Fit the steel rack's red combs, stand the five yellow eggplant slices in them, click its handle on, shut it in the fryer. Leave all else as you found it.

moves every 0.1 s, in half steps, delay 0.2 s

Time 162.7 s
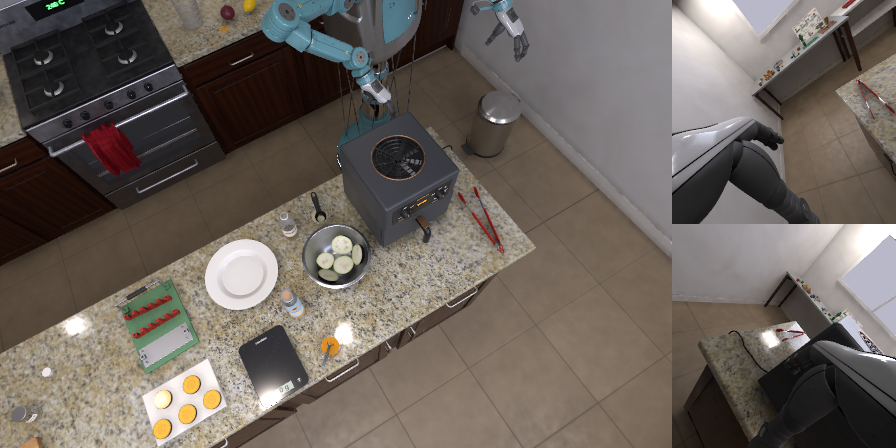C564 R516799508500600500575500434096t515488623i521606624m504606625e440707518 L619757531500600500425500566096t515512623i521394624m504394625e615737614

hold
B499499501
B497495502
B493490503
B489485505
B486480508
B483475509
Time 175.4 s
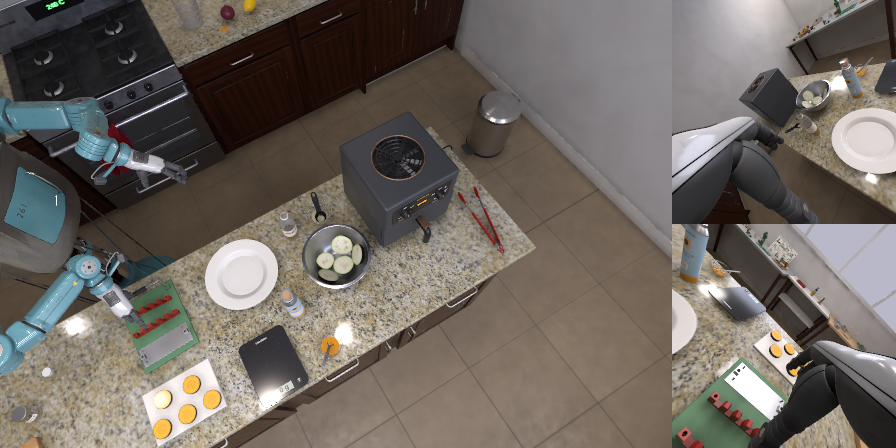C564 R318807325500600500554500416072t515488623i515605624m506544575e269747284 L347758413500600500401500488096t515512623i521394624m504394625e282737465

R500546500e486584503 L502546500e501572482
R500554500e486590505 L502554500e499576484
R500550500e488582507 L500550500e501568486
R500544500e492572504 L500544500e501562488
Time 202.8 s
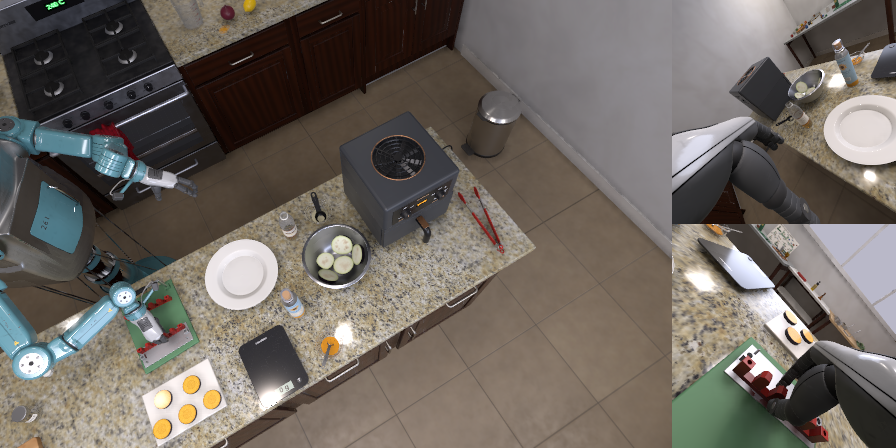C564 R325843313497600494552496415012t515528624i516564626m506544565e261789286 L347779413500600500401500488096t515512623i521394624m504394625e282771456

Rm500500505
hold
R500492500m500500502
R500478500m500500502
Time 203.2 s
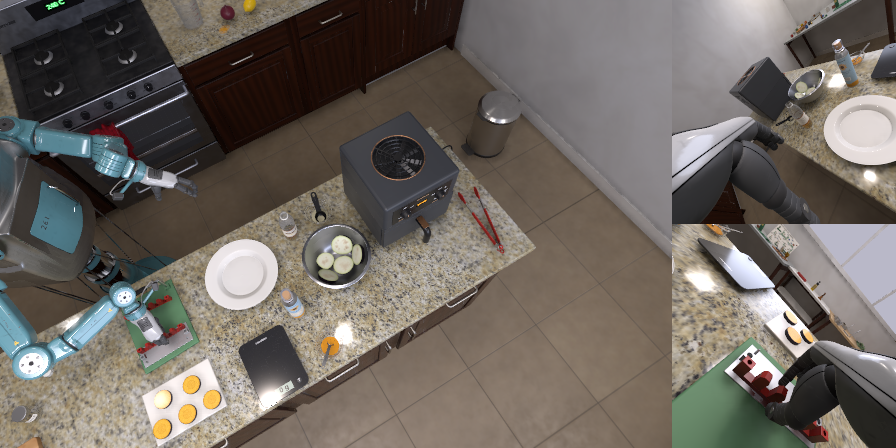C564 R325843313497600494552496415015t515525624i515568626m507543571e261789286 L347779413500600500401500488096t515512623i521394624m504394625e282771456

R502460504502500502500m500501502
R503442514506502502500
R495446528512504503500
R482468545516504507500
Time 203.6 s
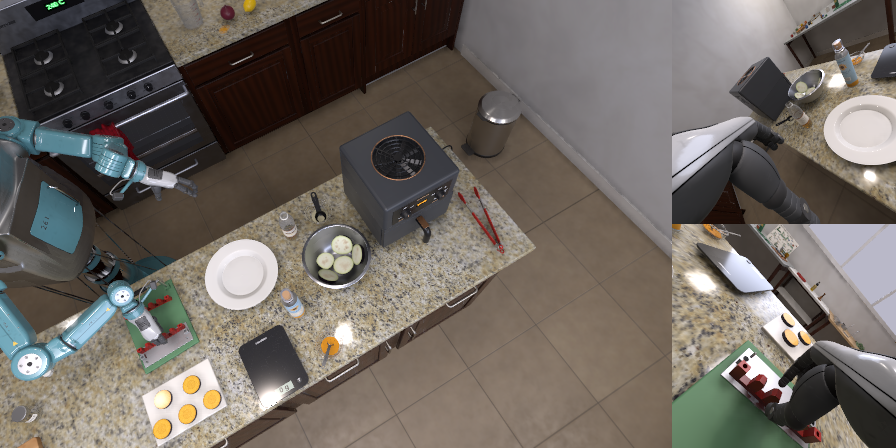C564 R325837313497600495552497415016t515525624i515568626m507543574e262786286 L347779413500600500401500488096t515512623i521394624m504394625e282771456

R469490557522504509500
R461502562524506509500e504508508
R453506564524508509500e504496500
R445506565526506509500e504482492
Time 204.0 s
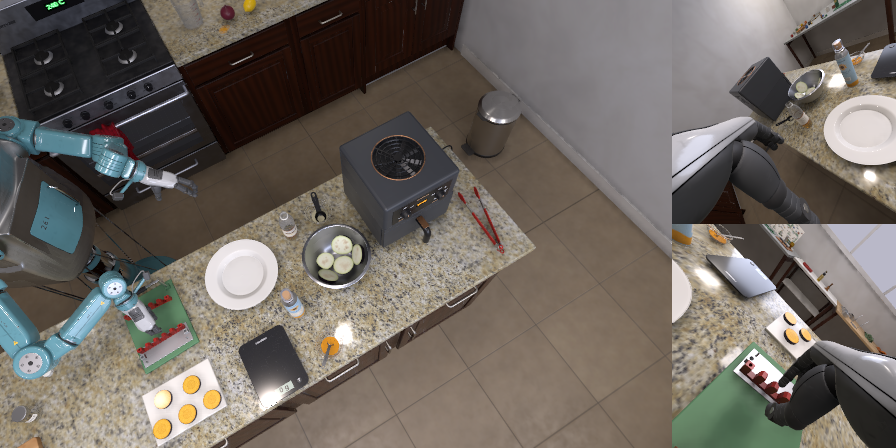C564 R321831324492599509549511414016t515525624i515568626m507543574e264788287 L347779413500600500401500488096t515512623i521394624m504394625e282771456

R446514552522506509500e501480488
R461526532514504507500e498490492
R479526515
hold
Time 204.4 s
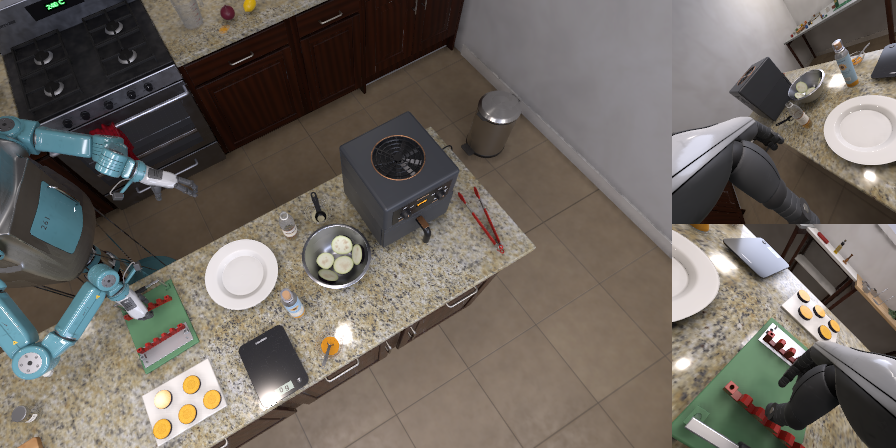C564 R310834337487596525544528415016t515525624i515568626m507543574e264785286 L347779413500600500401500488096t515512623i521394624m504394625e282771456

R498504502
hold
hold
R500520502502502502500t500504500i500494500
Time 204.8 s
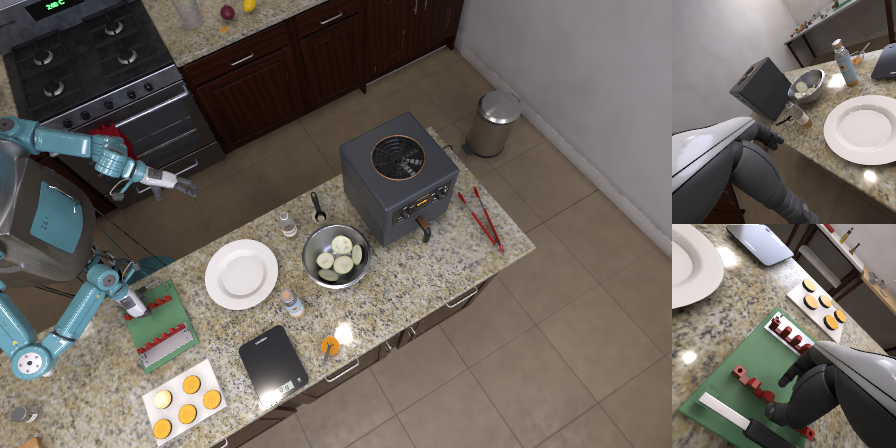C564 R308836338486595527544530415016t515525624i515568626m507543574e264785286 L347779413500600500401500488096t515512623i521394624m504394625e282771456

R498538504
R498536504t500504500i500494500
R500524502t500504500i501494500
Ri501494500
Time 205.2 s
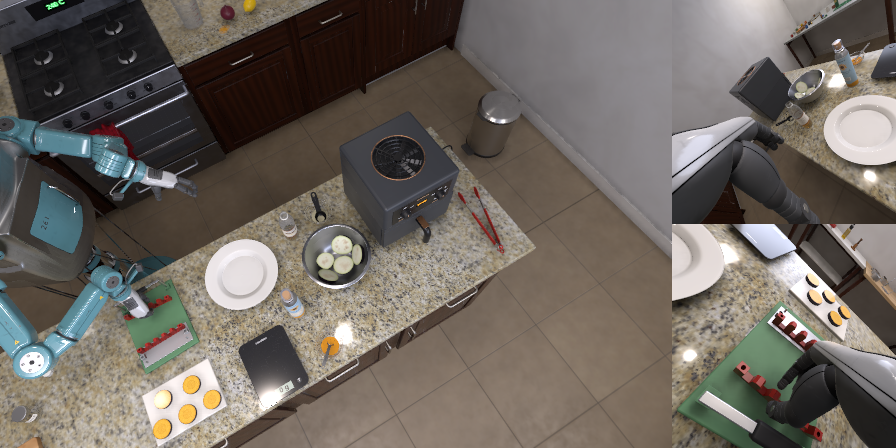C564 R308842339486595528543531415009t515529624i515563626m507543574e263788287 L347779413500600500401500488096t515512623i521394624m504394625e282771456

R500504500t500503500i501494500
Rt500504500i501494500
Rt500502500i500497499
Rt501506498i501493497m500500499
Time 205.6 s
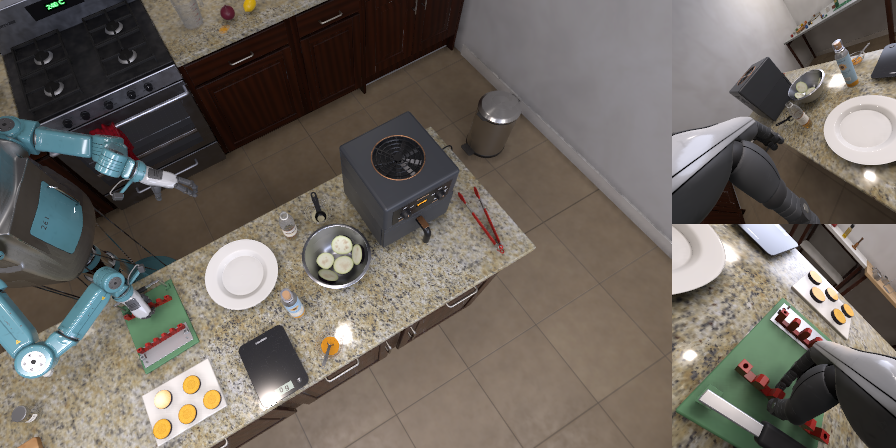C564 R308844339486595528543531415004t515531624i516557626m507543574e263788287 L347779413500600500401500488096t515512623i521394624m504394625e282771456

Rt501511496i502489495m500500497
Rt501512496
R500498500t501512497i502489496m500500497
R500490500m500500497
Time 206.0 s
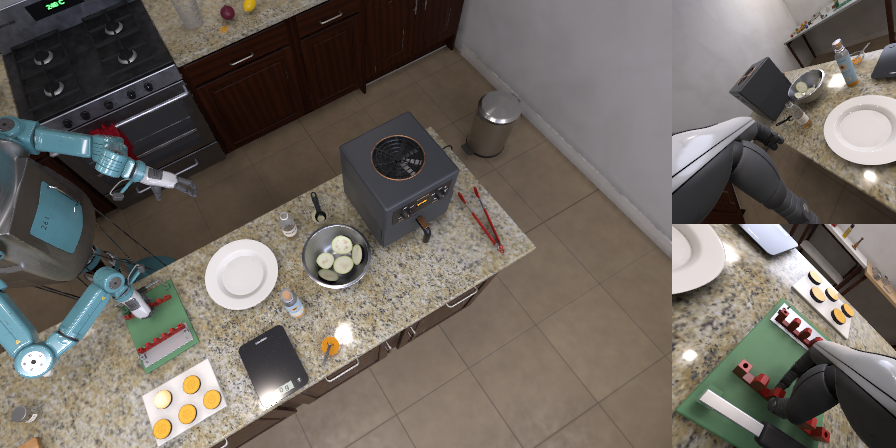C564 R308844339486595528543531415002t515533624i517556625m507544572e263788287 L347779413500600500401500488096t515512623i521394624m504394625e282771456

R502478498m500500497
R504464494i501488496m500500497
R509452486
R524446465496496498500m500500497
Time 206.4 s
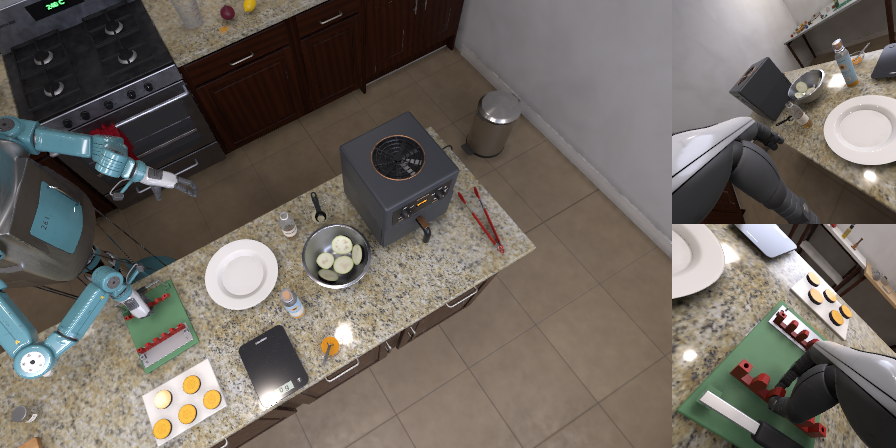C564 R308839338486595528543531415001t515534624i517556625m507544568e263787286 L347779413500600500401500488096t515512623i521394624m504394625e282771456

R540446444492494498500
R547458432488494499500m500500497
R549472430488494499500
R549486428488494497500
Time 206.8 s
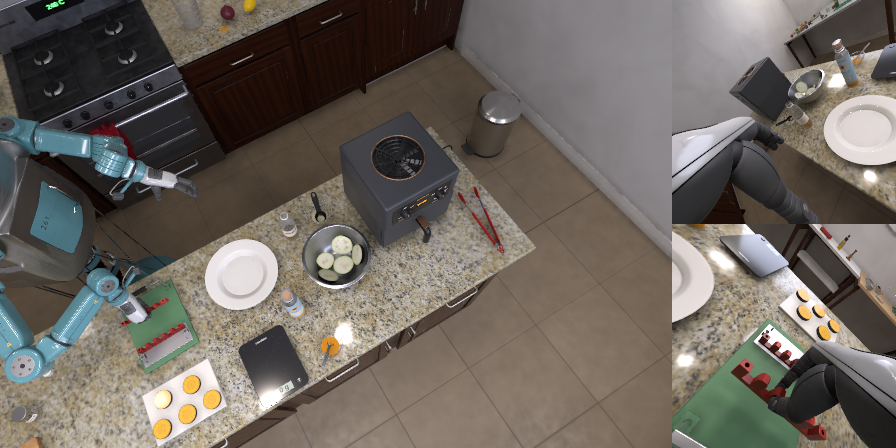C564 R315829328486597522546526415001t515534624i516556625m507544565e263780283 L347779413500600500401500488096t515512623i521394624m504394625e282771456

R549496428486494497500m500501498
R549512426486492497500e498484492
R549528428488494497500e498490494
R538538444492496496500
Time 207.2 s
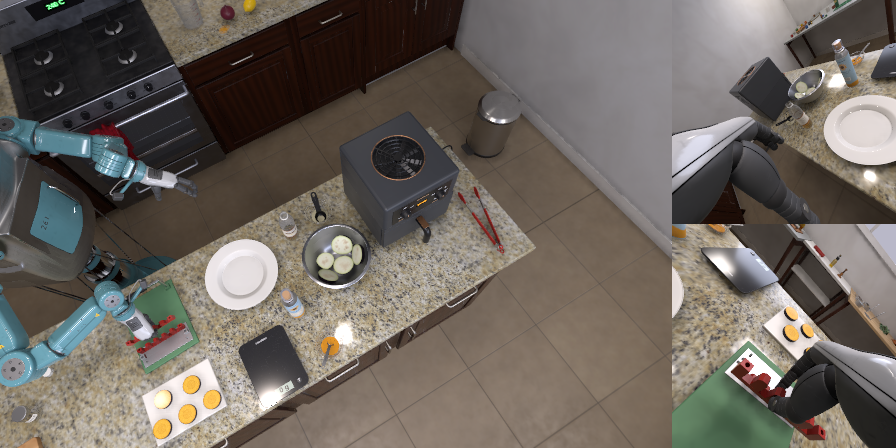C564 R326828312487598512550517415002t515534624i516556626m507545563e263776280 L347779413500600500401500488096t515512623i521394624m504394625e282771456

R523542467
R507528488498498498500
R502510498
hold
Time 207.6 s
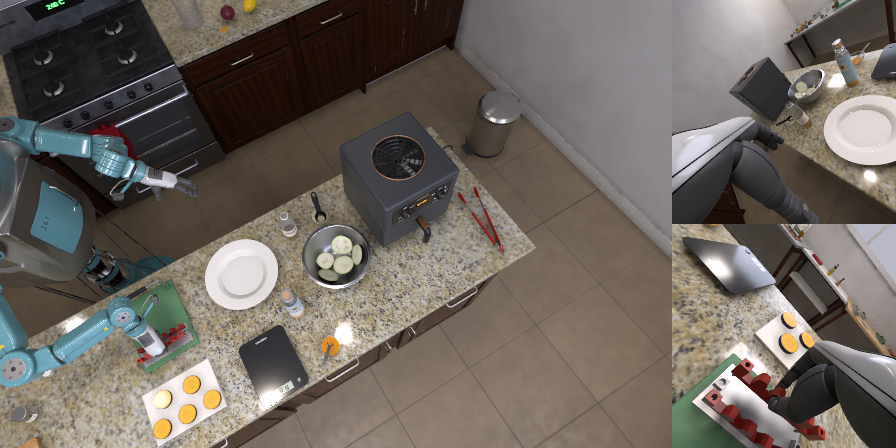C564 R331836303488599508552513416002t515534624i516556626m507545562e262777281 L347779413500600500401500488096t515512623i521394624m504394625e282771456

hold
R500500500496502500500
R500500500494502498500
R500500502490504496500
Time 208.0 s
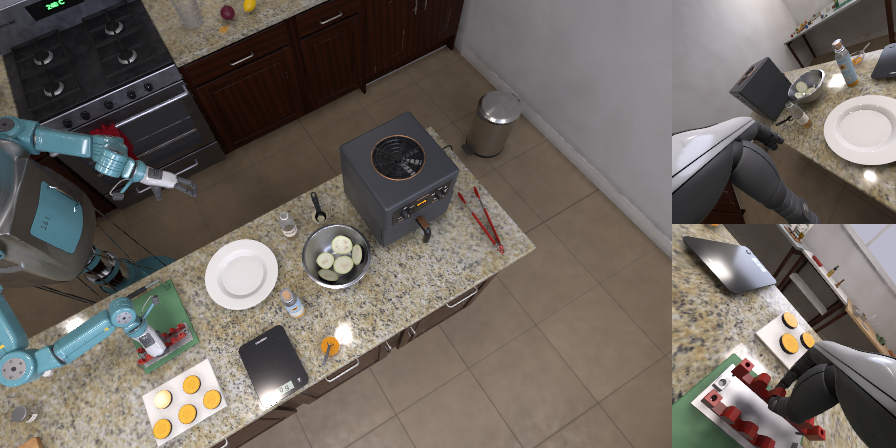C564 R331836303488599507552512416002t515534624i516556626m507545562e263777281 L347779413500600500401500488096t515512623i521394624m504394625e282771456

R498502502490504494500
R498502502490504494500
R498502502492502496500
R500504502
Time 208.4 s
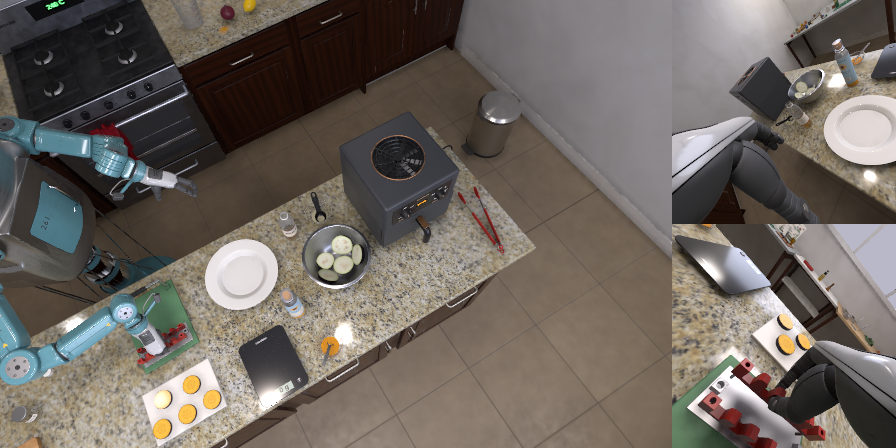C564 R331836303492600500550504414002t515534624i516556626m507545562e263778282 L347779413500600500401500488096t515512623i521394624m504394625e282771456

R500508500
R500510500
R500508500
R500508500
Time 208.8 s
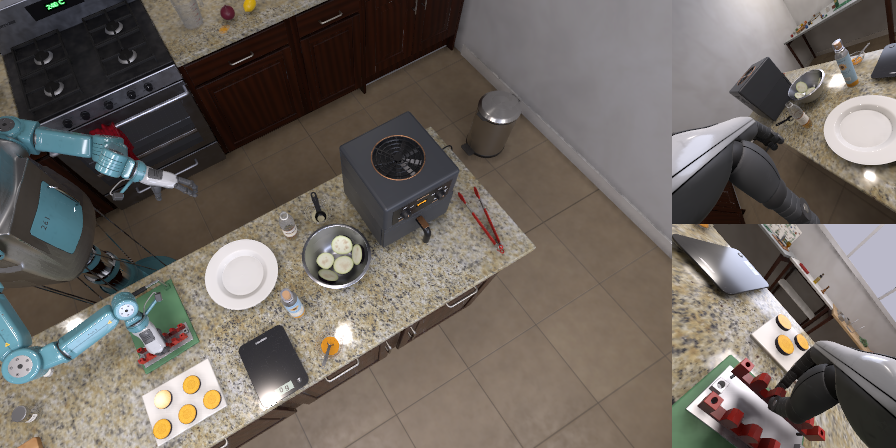C564 R331838303492600499550503413002t515534624i516556626m507545562e264779283 L347779413500600500401500488096t515512623i521394624m504394625e282771456

R500510500
R500512500
R500514500
R500516500
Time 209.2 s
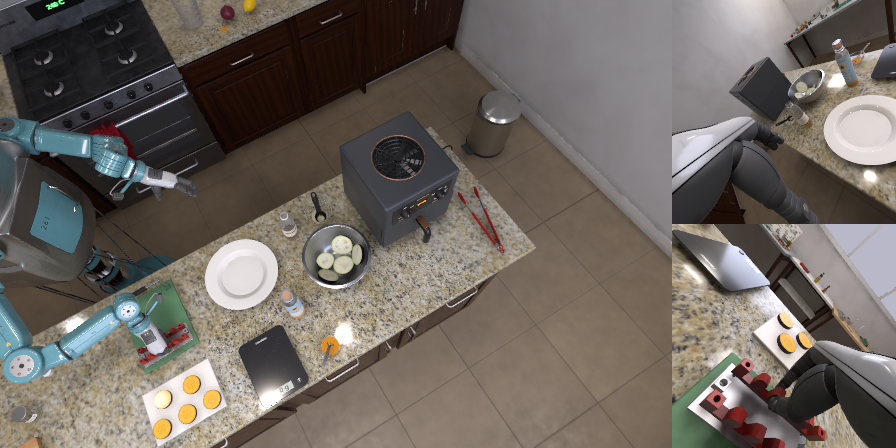C564 R331840303492600498550503413002t515534624i516556625m507545562e264780283 L347779413500600500401500488096t515512623i521394624m504394625e282771456

R500518500
hold
hold
hold
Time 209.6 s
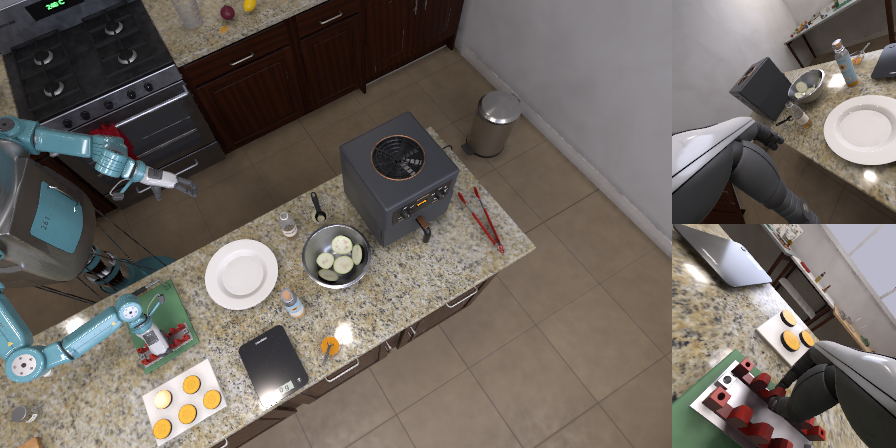C564 R331843303492600498550502413002t515534624i516555625m507545562e264781283 L347779413500600500401500488096t515512623i521394624m504394625e282771456

R500504500t502508497i502492497
Rt501503499i501497499
Rt500499500i500501500
Rt500499500i499501500
Rt500498500i499502500
Rt500498500i500502500
Rt500495500i499508500m500500502
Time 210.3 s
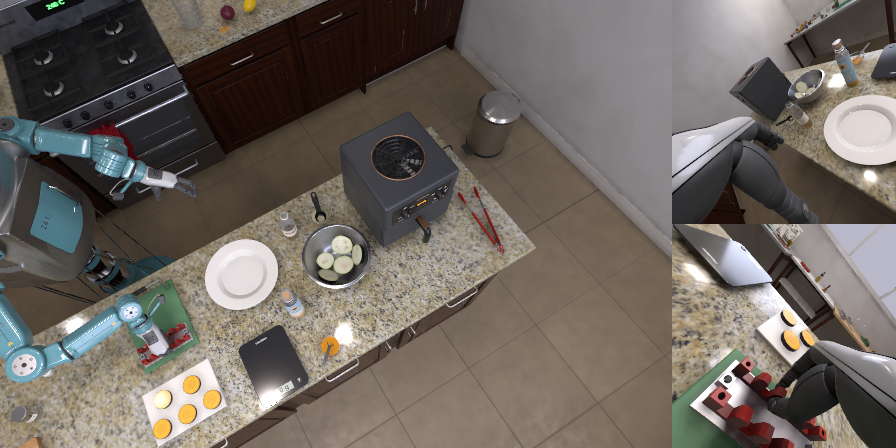C564 R331843303492600498550503413005t515532624i516557626m507545562e263782284 L347779413500600500401500488096t515512623i521394624m504394625e282771456

Rt500493500i499510500
Rt500496500m500499507
Rm500499504
Ri500502500m499499507
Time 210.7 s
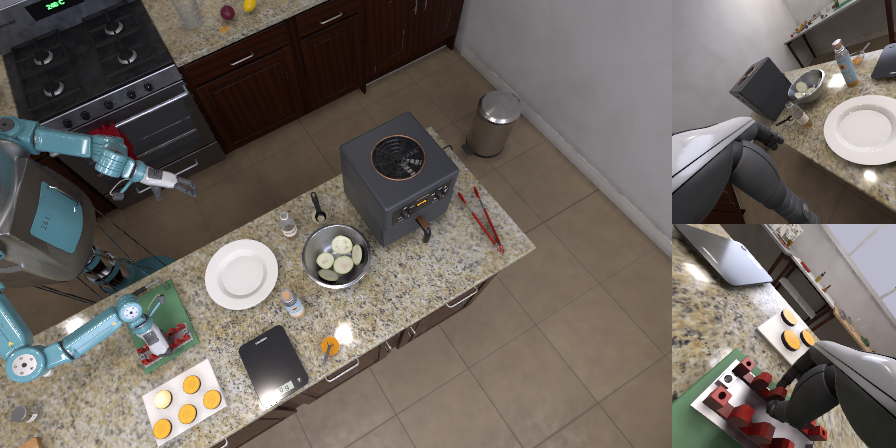C564 R331843303492600498550503413014t515526624i515565626m507545564e263782284 L347779413500600500401500488096t515512623i521394624m504394625e282771456

Rm499500505
R500494500m500500505
R500470500
R500448500
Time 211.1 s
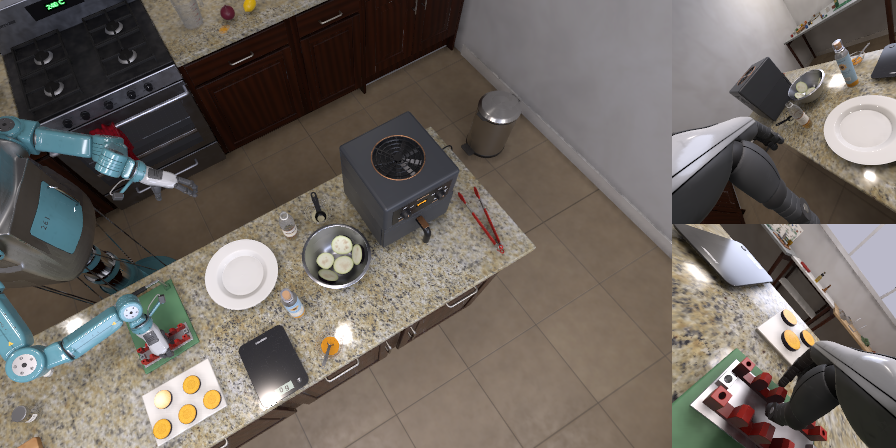C564 R331843303492600499550503413016t515525624i515569626m506543572e263781283 L347779413500600500401500488096t515512623i521394624m504394625e282771456

R498460500
R500484498
R500498500
R500500500
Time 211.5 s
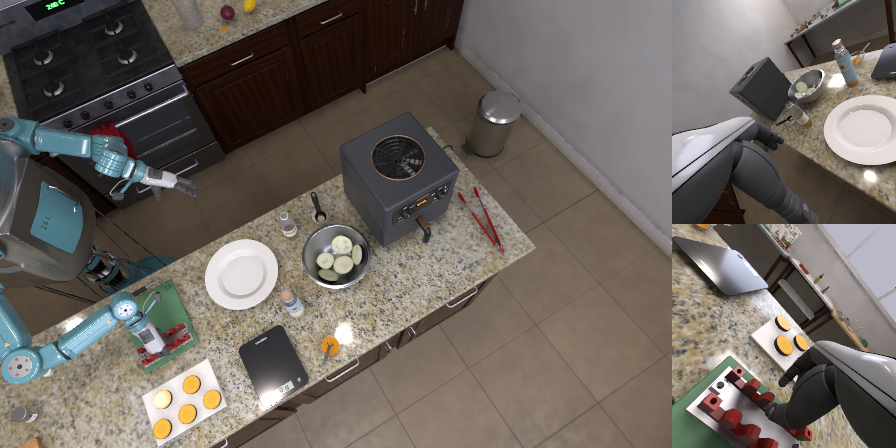C564 R331835303493600498550502414016t515525624i515569626m507543574e263779282 L347779413500600500401500488096t515512623i521394624m504394625e282771456

R500500500500502500500t500497500i500502500
R500498492500504494500t500491500i500508500
R497496482501508486500t500486500i500513500
R495494470505512478500t500483500i500517500
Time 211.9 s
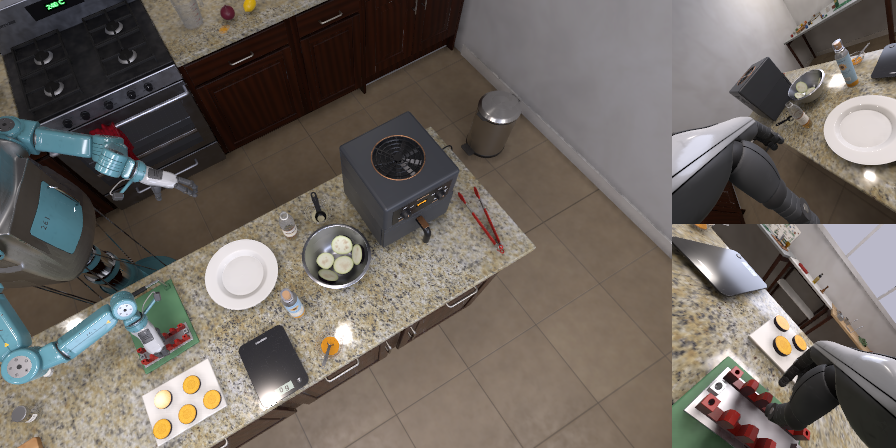C564 R331835303494600499549502413020t515522624i515571626m507543574e263779282 L347779413500600500401500488096t515512623i521394624m504394625e282771456

R494490462505516472500t500484500i500516500
R494490460505518468500t500489500
R494490462505518468500
R494492462505518468500
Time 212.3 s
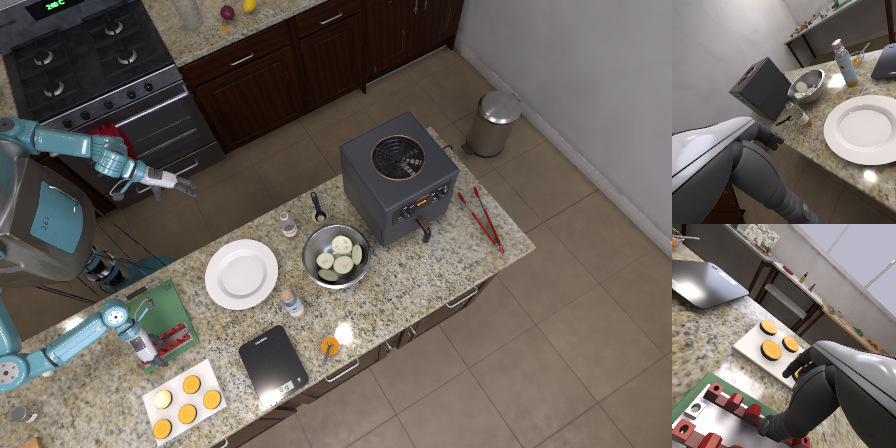C564 R331833296514599501539496408049t515504624i515591626m507543574e256775276 L347779413500600500401500488096t515512623i521394624m504394625e282771456

R494494462505516470500
R496496462505516470500
R496500462507518470500
R494504462507518468500
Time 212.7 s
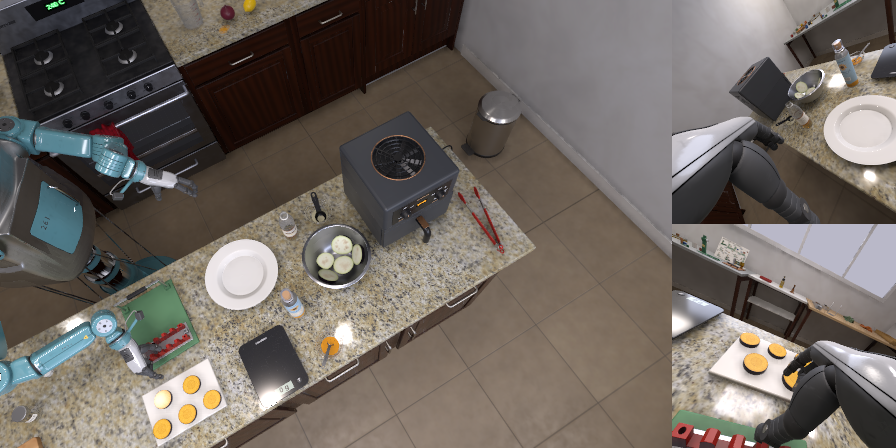C564 R331832288536593501526492404052t515501624i515592626m507543574e249770272 L347779413500600500401500488096t515512623i521394624m504394625e282771456

R494506462505518468500
R494510464505518470500
R496512462505518470500
R496516462505516468500
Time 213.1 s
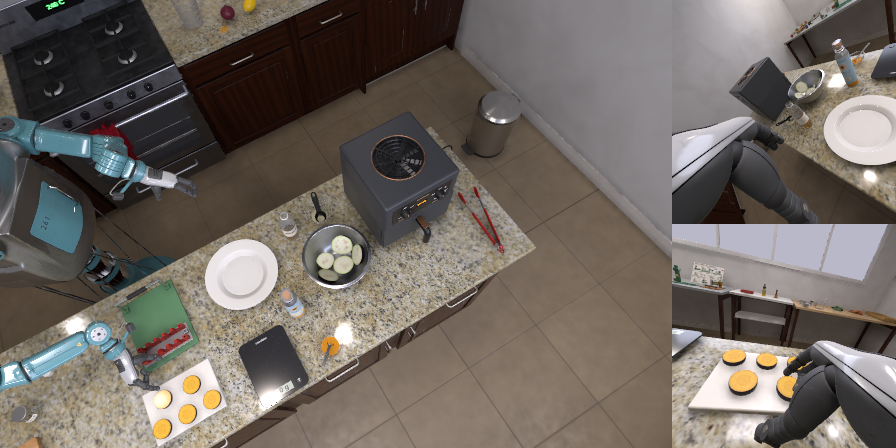C564 R330833280557582499511492401052t515501624i515592626m507543574e244768270 L347779413500600500401500488096t515512623i521394624m504394625e282771456

R496518466505516470500
R501516480505512476500e488530505
R499512482503510480500e472548507
R495512478501510484500e466554510
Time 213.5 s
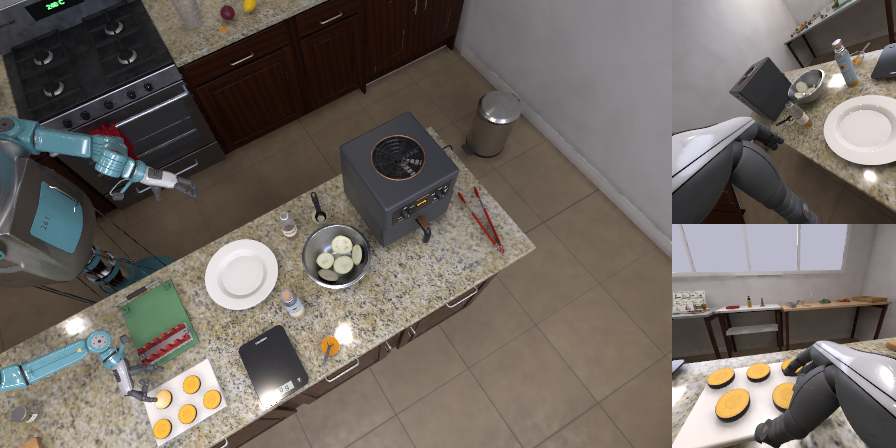C564 R331835273572569495498494400052t515501624i515592626m507543574e242770270 L347779413500600500401500488096t515512623i521394624m504394625e282771456

R495512474501512484500e466552512
R497516474503512480500e463564520
R497520470503514476500e455580532
R495530472503514478500e460582540
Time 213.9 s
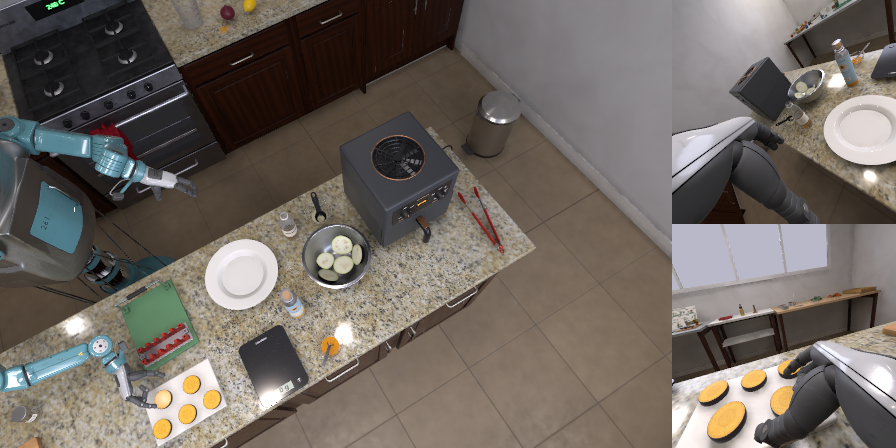C564 R330838268580559490490497401052t515501624i515592626m507543574e235782272 L347779413500600500401500488096t515512623i521394624m504394625e282771456

R497536480503510484500e472572541
R500526490502504490500e485544529
R500510498500502496500
hold
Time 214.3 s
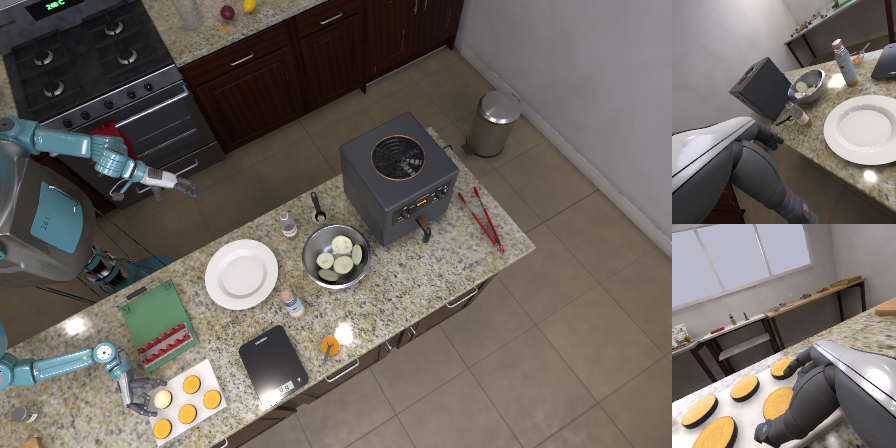C564 R330843263586549485483501402052t515501624i515592626m507543574e228796280 L347779413500600500401500488096t515512623i521394624m504394625e282771456

hold
hold
R500514502t500504500i500499500e497518512
R500526504498500500500t500509500i500493500e491532524
R500522504t500511500i500490500e493526520
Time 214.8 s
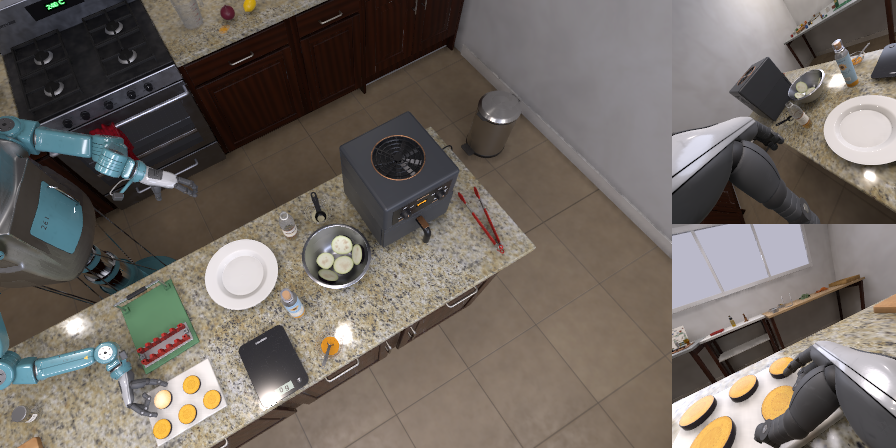C564 R330844263586549485482500402051t515501624i515592626m507543574e228798281 L347779413500600500401500488096t515512623i521394624m504394625e282771456

Rt500505500i500490500
Rt500504500i500497500
Rt500501500
Rt500502500i500499500m500500499
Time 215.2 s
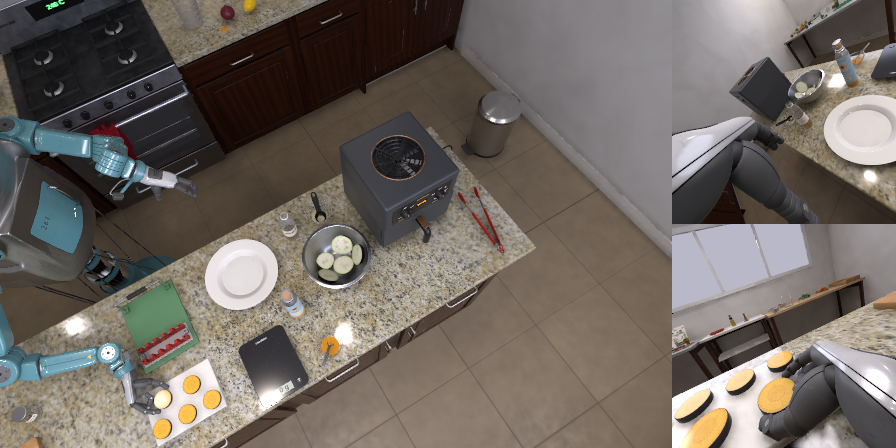C564 R330847264586549484482500402037t515511624i515582626m507543574e227801284 L347779413500600500401500488096t515512623i521394624m504394625e282771456

Rt500502500m500500498
Rm500500497
R500498500t500502500i500498500
R498482502500498504500e492496496
R496462508498496510500e486492495
R491452518495492520500e485486489
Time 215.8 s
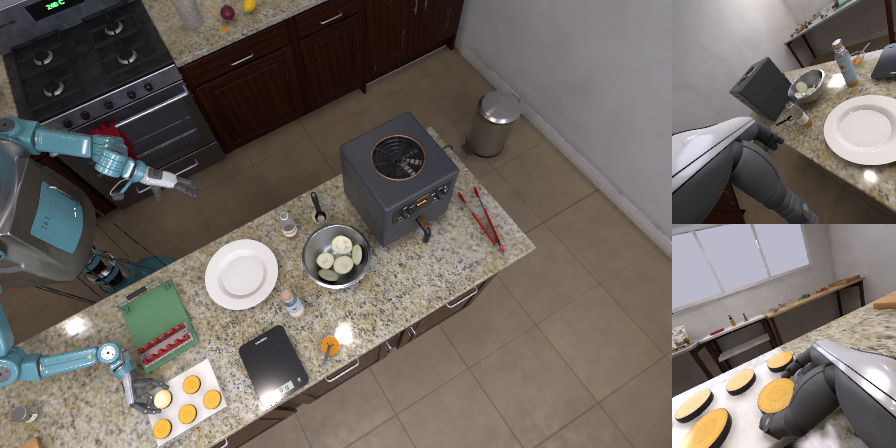C564 R330847264586549484482500402036t515512624i515582626m507543571e227801284 L347779413500600500401500488096t515512623i521394624m504394625e282771456

R487454527493490528500e491480484
R487460531494488534500e501470476
R489462531494486534500t501502500m500500499
R491470528494486536500
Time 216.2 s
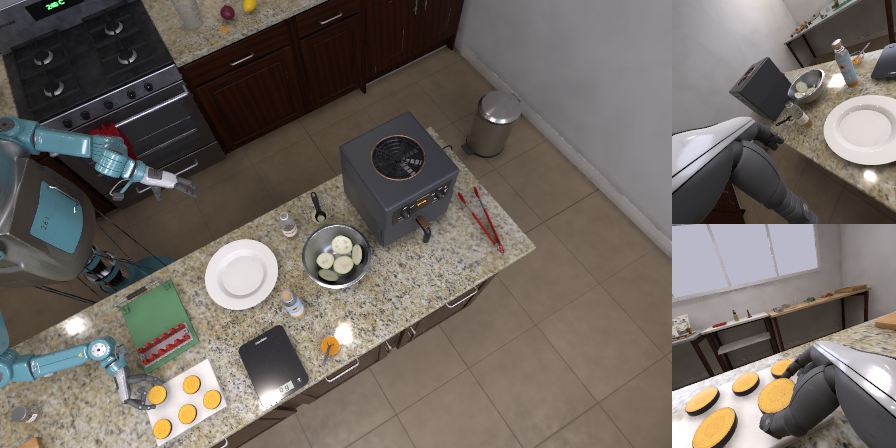C564 R327838268578562487489494401036t515512624i515582626m507543571e225797280 L347779413500600500401500488096t515512623i521394624m504394625e282771456

R491474526494486536500
R493480524493488532500t500502500i500498500
R495484520493490528500
R495488518495490528500e528476489
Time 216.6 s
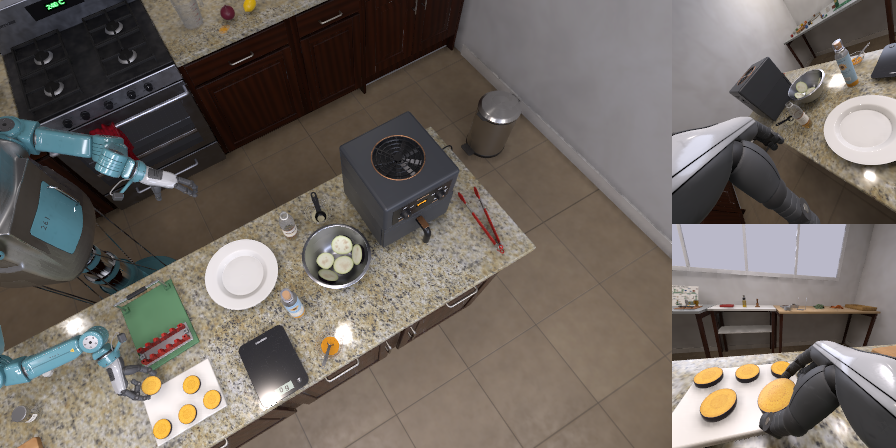C564 R325832274560580491501488401036t515512624i515582626m507543570e229790276 L347779413500600500401500488096t515512623i521394624m504394625e282771456

R495488520495488530500
R495488520493488532500t500503500i501497500
R495488522493488532500e534482498
R495488522494488534500e536484500
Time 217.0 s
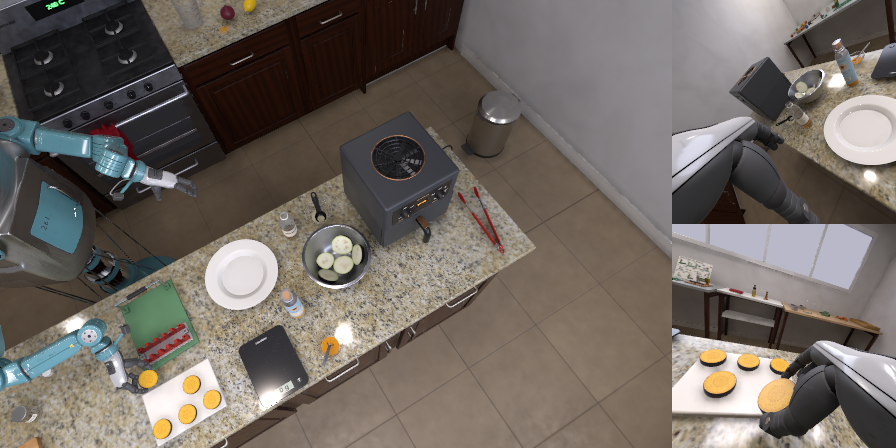C564 R323830279542590491512485402035t515512624i515582626m507543570e235786274 L347779413500600500401500488096t515512623i521394624m504394625e282771456

R495488522494486534500
R495492522493488532500
R495494522493488532500
R495494522495488530500
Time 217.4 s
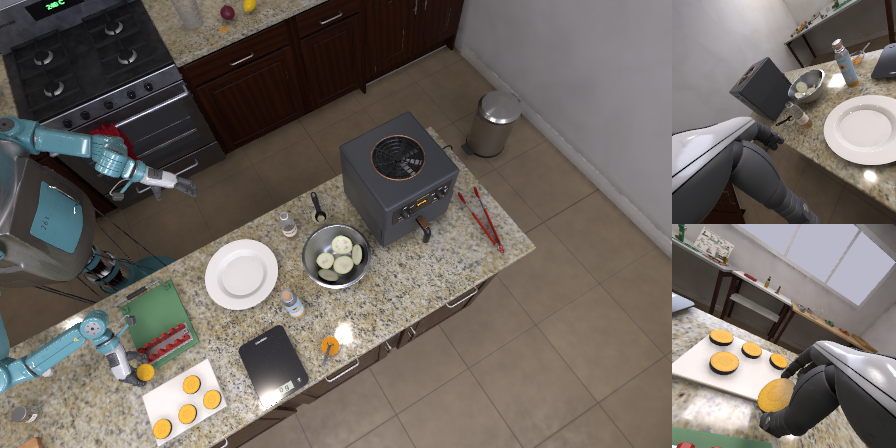C564 R321828283520597489525484405035t515513624i516581626m507543570e243784275 L347779413500600500401500488096t515512623i521394624m504394625e282771456

R495494522495490528500
R493496522495490530500
R493498524493488532500e539502516
R495500528493486532500e548468506
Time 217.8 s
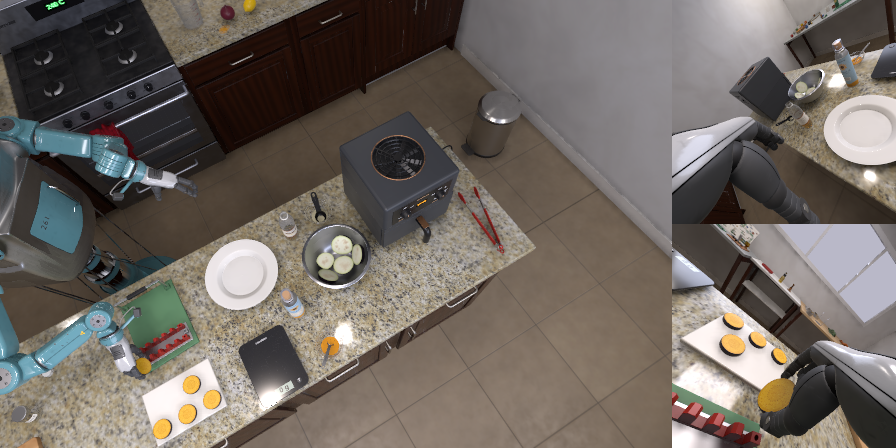C564 R319827288498599486536487408034t515513624i516581626m507543570e250787279 L347779413500600500401500488096t515512623i521394624m504394625e282771456

R495502530493488532500e556438498
R491506528493488532500e558430501
R487514531494488534500e556442509
R489520527495490530500e547464516
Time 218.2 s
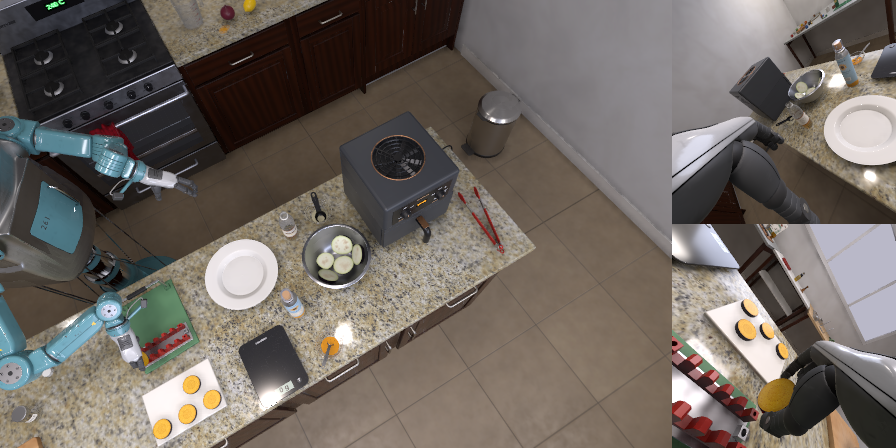C564 R317827294476595480547493412034t515513624i516581626m507543570e261777280 L347779413500600500401500488096t515512623i521394624m504394625e282771456

R493526520497492522500e533492521
R495522512499496512500e517502513
R496510506
R500500502500500502500
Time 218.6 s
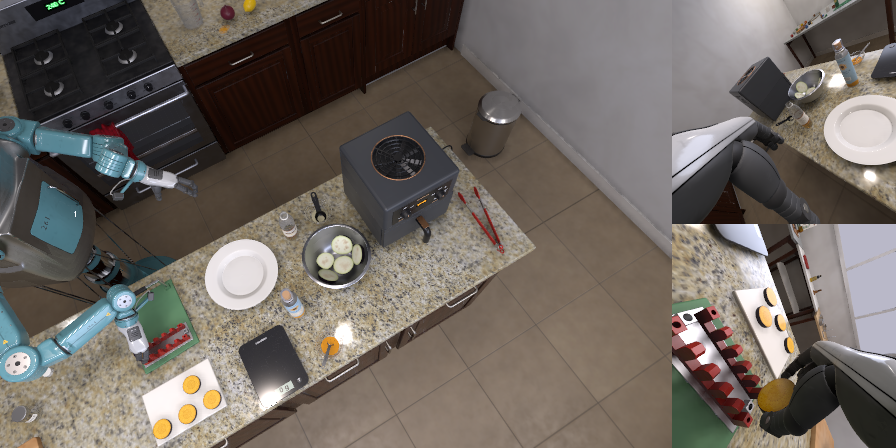C564 R314831299460588474554500416034t515513624i516581626m507543570e268773283 L347779413500600500401500488096t515512623i521394624m504394625e282771456

hold
hold
R502510504500498498500
R502520506
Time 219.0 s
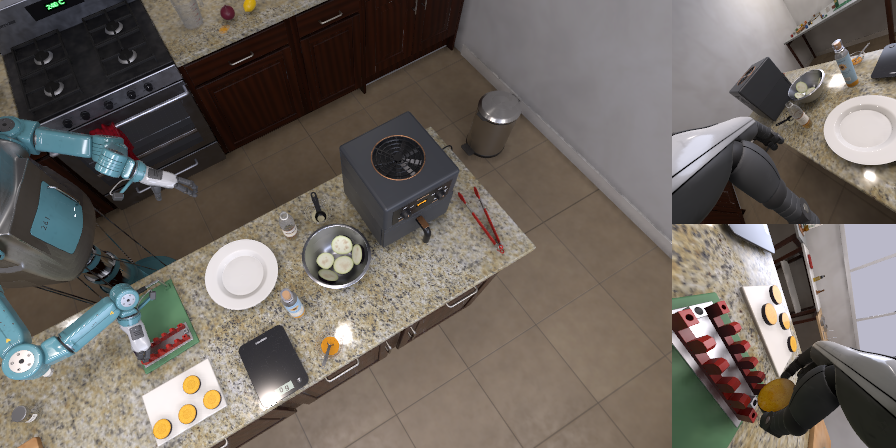C564 R314832299459587474553500415034t515513624i516581626m507543570e269773283 L347779413500600500401500488096t515512623i521394624m504394625e282771456

R500524504
R498524500
R498528498
R498528498
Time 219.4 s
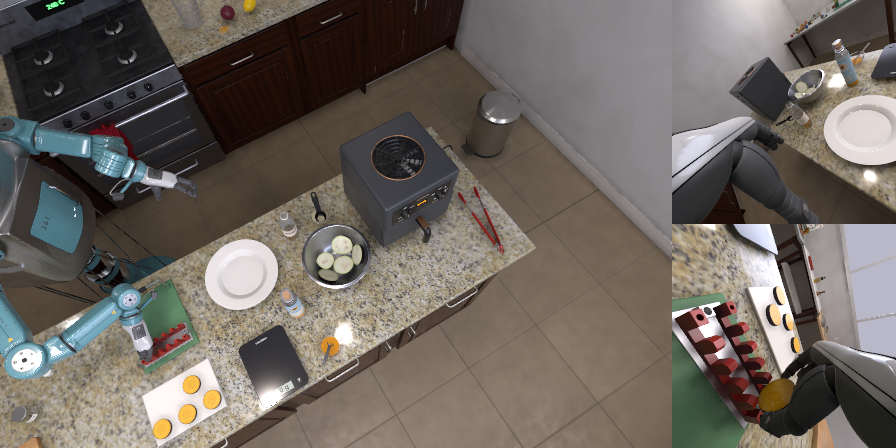C564 R314835300459588474554500416034t515513624i516581626m507543570e269775284 L347779413500600500401500488096t515512623i521394624m504394625e282771456

R498518498
hold
R500500500
hold
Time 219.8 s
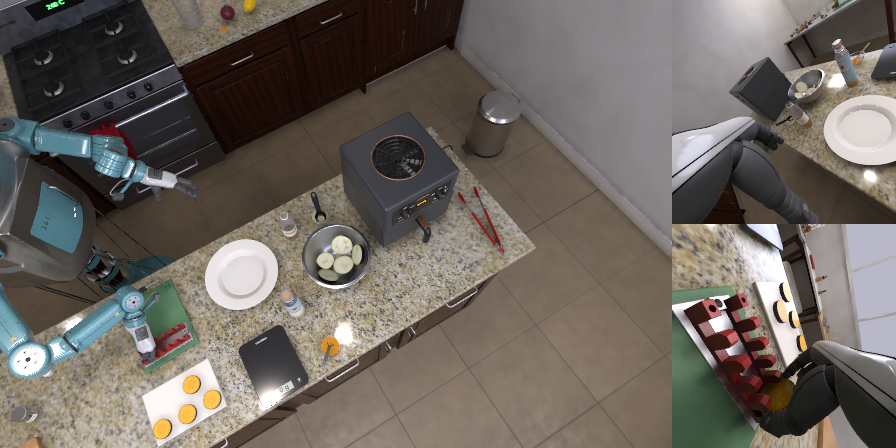C564 R313840299459588474554500416034t515513624i516581626m507543570e269776285 L347779413500600500401500488096t515512623i521394624m504394625e282771456

Ri499498500
Rt500501500i500499500
Rt500499500i500501500
Rt500498500i501502500
